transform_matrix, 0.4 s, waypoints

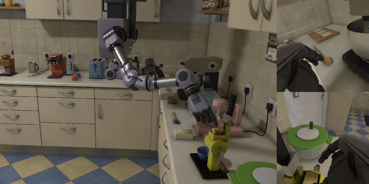R 610 -675 1126, 49 12 -86, 16 -99 -5, 26, tips 15 18 124, 23 75 126, 5 44 74, -11 40 66, -27 38 59. L 283 375 1042, 37 16 -91, -1 -98 -18, 96, tips 15 12 123, 26 -105 124, 5 -106 125, -16 -106 122, -40 -102 103. Base. Camera 495 -1709 1539, -19 94 -28, 98 20 2
right matrix: 0.857 0.164 0.489 0.610 0.120 -0.985 0.121 -0.675 0.502 -0.045 -0.864 1.126; gripper: 0.026; thumb: 0.015 0.018 0.124; index: 0.023 0.075 0.126; middle: 0.005 0.044 0.074; ring: -0.011 0.040 0.066; little: -0.027 0.038 0.059
left matrix: 0.928 -0.010 0.371 0.283 -0.076 -0.984 0.162 0.375 0.364 -0.178 -0.914 1.042; gripper: 0.096; thumb: 0.015 0.012 0.123; index: 0.026 -0.105 0.124; middle: 0.005 -0.106 0.125; ring: -0.016 -0.106 0.122; little: -0.040 -0.102 0.103
base: 0.000 0.000 0.000

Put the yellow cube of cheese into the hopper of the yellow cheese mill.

right matrix: 0.857 0.166 0.487 0.557 0.121 -0.985 0.124 -0.692 0.500 -0.048 -0.865 1.164
left matrix: 0.928 -0.010 0.371 0.283 -0.076 -0.984 0.162 0.375 0.364 -0.179 -0.914 1.042
